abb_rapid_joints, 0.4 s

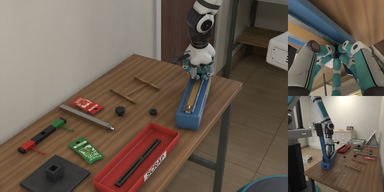R joints -43 33 124 -37 31 145, 411 224 92, 17 -26 -95, 34 -89 30, 17, tips 0 -17 144, 19 -5 147, 9 14 145, -8 14 143, -18 -5 145. Torso joints 730. Base. Camera -346 1079 731, 66 -52 -54, -63 -78 -3
MoveAbsJ [-42.9,33.5,123.7,-36.6,30.7,144.6], vmax, fine, tool0;
g_MoveTo 17.0;
Set_thumb [0.0,-17.1,144.5];
Set_index [18.9,-5.4,146.7];
Set_middle [8.8,13.9,144.9];
Set_ring [-7.6,14.1,143.3];
Set_little [-17.6,-4.8,145.2];
Set_torso [730.0];
Set_base [0.0,0.0,0.0];

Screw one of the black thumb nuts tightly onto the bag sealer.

MoveAbsJ [-43.0,33.3,123.7,-36.1,31.0,121.8], vmax, fine, tool0;
g_MoveTo 26.8;
Set_thumb [0.0,-21.7,144.4];
Set_index [22.4,-6.0,146.2];
Set_middle [14.9,20.4,147.1];
Set_ring [-11.5,17.1,144.1];
Set_little [-22.5,-6.1,146.2];
